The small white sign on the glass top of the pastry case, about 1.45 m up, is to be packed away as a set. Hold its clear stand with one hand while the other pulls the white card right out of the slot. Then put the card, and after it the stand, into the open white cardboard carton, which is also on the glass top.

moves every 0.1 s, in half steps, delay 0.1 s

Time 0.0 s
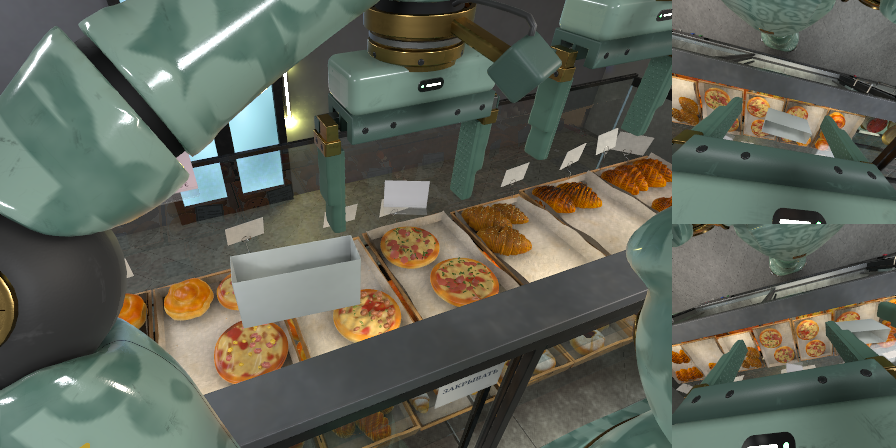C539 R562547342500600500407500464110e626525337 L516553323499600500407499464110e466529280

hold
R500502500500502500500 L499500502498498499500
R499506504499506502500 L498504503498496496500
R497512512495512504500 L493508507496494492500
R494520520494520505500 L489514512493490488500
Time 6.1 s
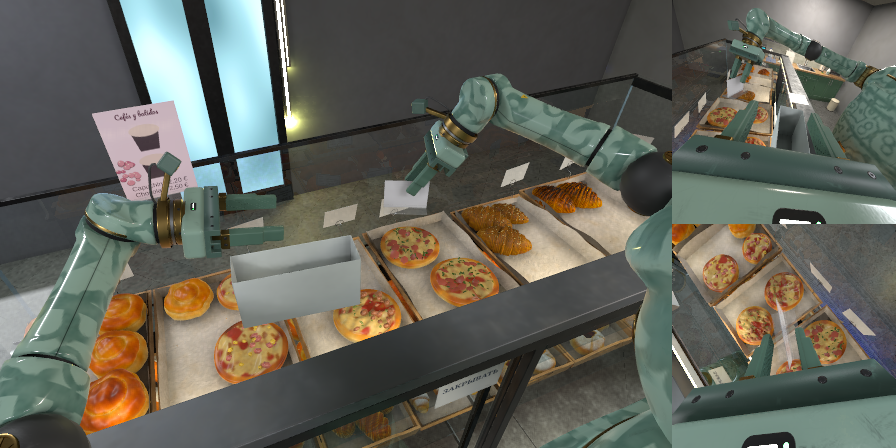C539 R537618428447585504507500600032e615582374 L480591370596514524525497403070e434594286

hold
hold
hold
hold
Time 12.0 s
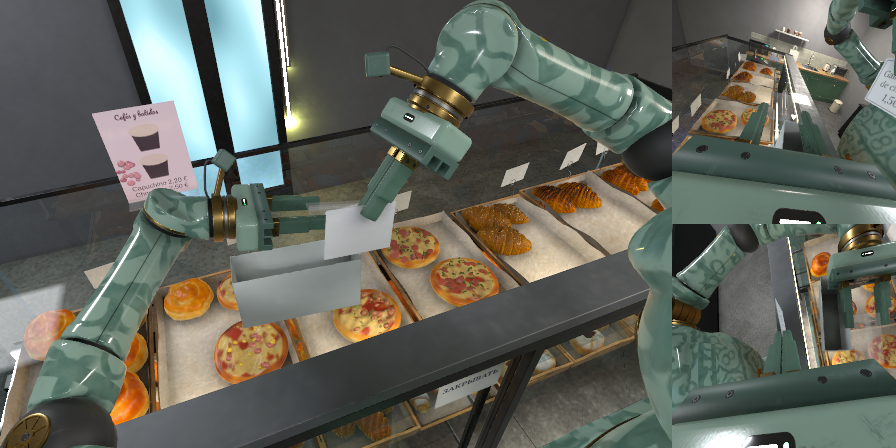C539 R509573346446577466460511591000e603562367 L495594378595517527528494404044e437595292

R446544579516516491500 L432512585476476510500
R451538593516518494500 L430510585474474514500
R462532581515518496500 L435508574473474515500
R476520556512514496500 L439500550474472516500
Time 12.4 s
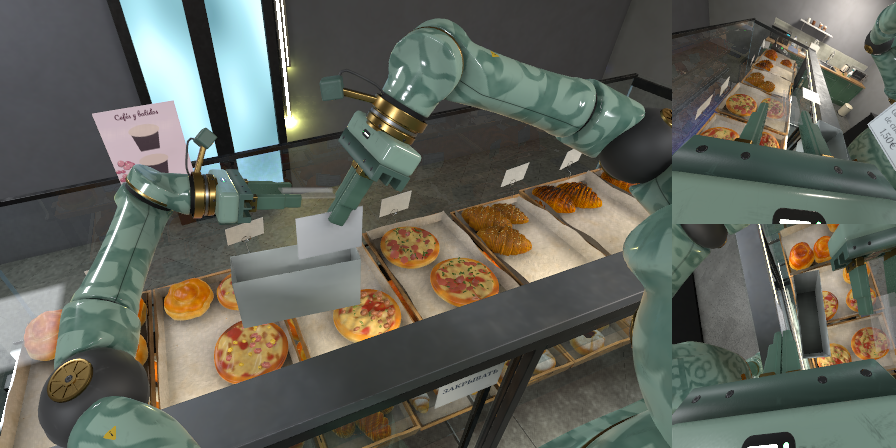C539 R499582358449583479469505595000e595561365 L482596394589529536542481411044e445589303

R486512531508508498500 L445494523476472517500
R493504514 L448490494475472519500
L455488469475474519500
L464482446476474520500
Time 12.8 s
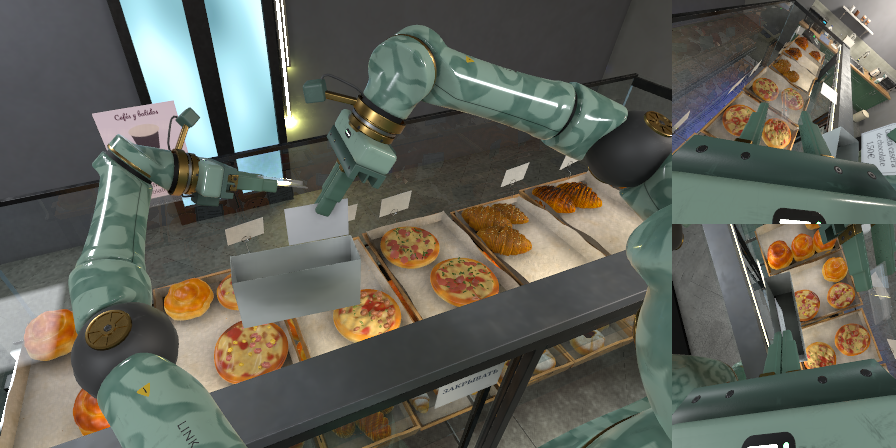C539 R495585367449585487475500597000e590561363 L470596401576547545561472426044e449581307

L473480430476474520500e448452413
L482476417475476519500
R502498497 L491476414473476518500
L505476419473478518500
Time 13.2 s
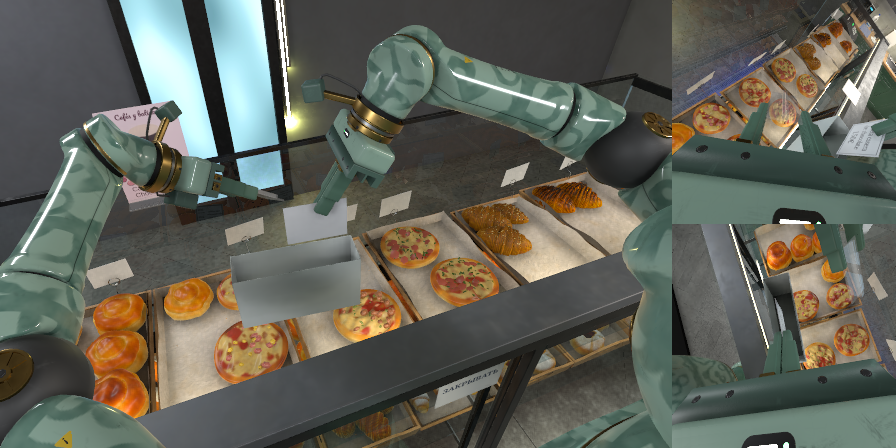C539 R495585367449585487476500597000e590561363 L463592385557567548580471447044e437570286

L516478424472478517500
L527478429470478516500
R502500501 L537478431469478513500
L541480441473482511500
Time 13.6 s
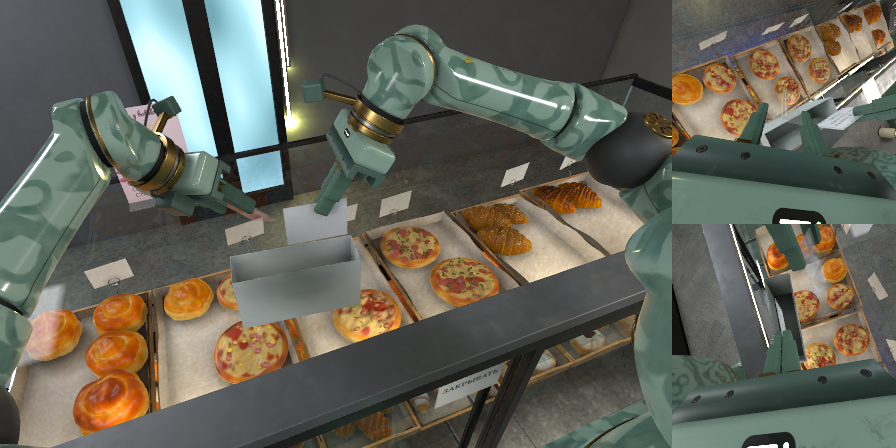C539 R494585367449585487476500597000e590561363 L466588372542580543589473464044e436563278

L536484452477486509500
L524488468484490506500
L514492480491494503500
L506496492494498501500
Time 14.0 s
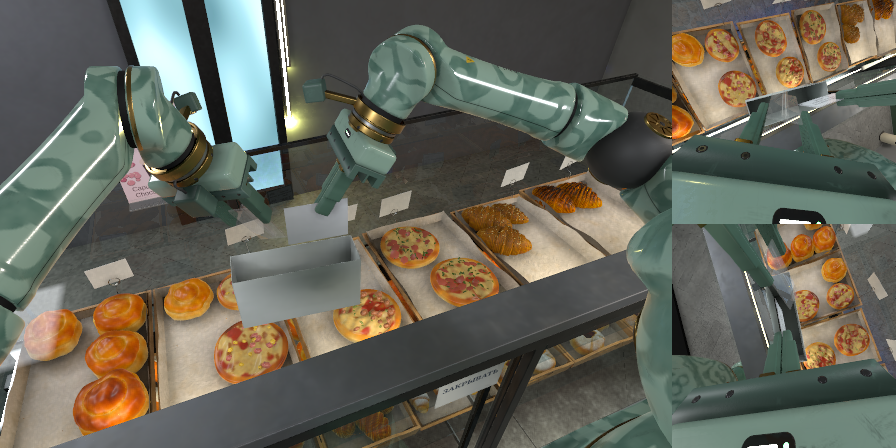C539 R495585367449585487476500597000e590561363 L473585361531589534595475480044e438557275

L502498497
hold
hold
R501510498
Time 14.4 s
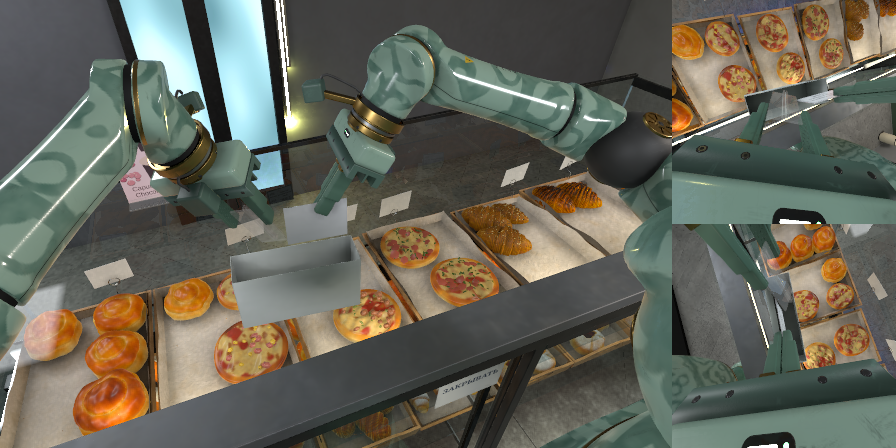C539 R495585367449585487476500597000e590561363 L473584360531589532595475481044e439556275

R501524498
R500546500
R500564500
R500580500
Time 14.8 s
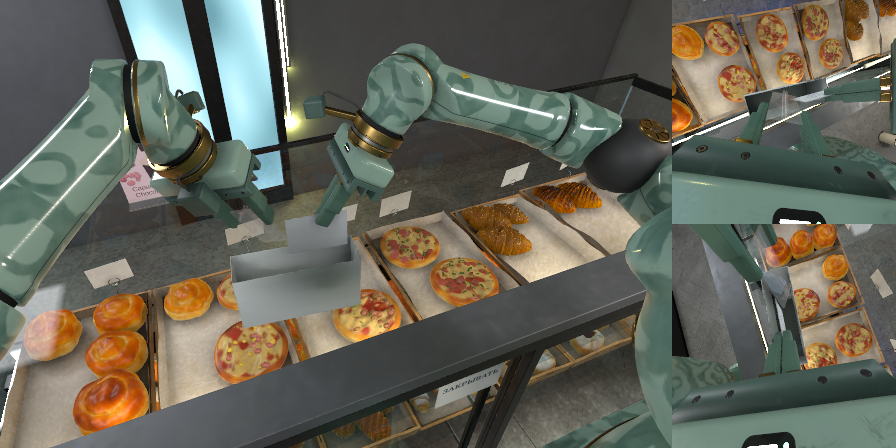C539 R494592367449585487476500597000e591564365 L473584360531589533595475480044e439556275

R503586499
R503584499
R501574498
R501552498
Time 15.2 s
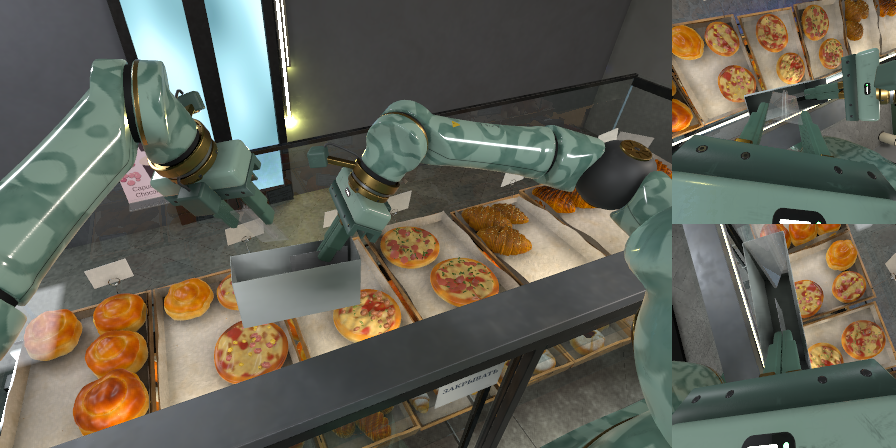C539 R495610367449585487475500597000e593574369 L473584360531589532595474480044e439556275

R501532498 L501500498
R501516498
hold
hold
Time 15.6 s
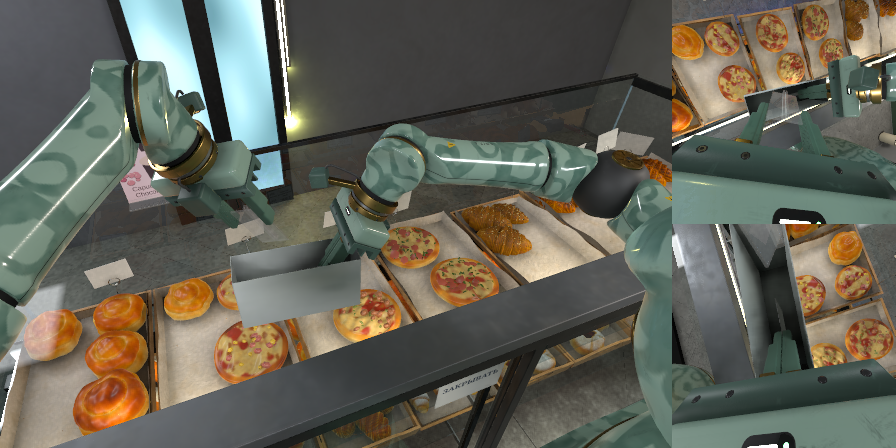C539 R495616367449585487476500597000e594578370 L473585360531589533595475480044e439556275

hold
R500498500500500500510
R500498500500500500509
hold
R501500498
